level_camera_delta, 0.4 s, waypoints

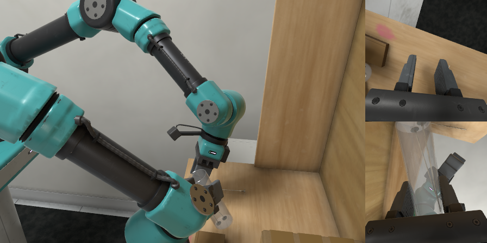R 51 477 542, 50 29 82, -82 45 35, 43. L 42 533 669, -32 93 -19, -1 20 98, 34. Camera 623, 0 49 87, 100 0 0

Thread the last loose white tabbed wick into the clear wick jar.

R500500501500501500490 L505545540515510472500
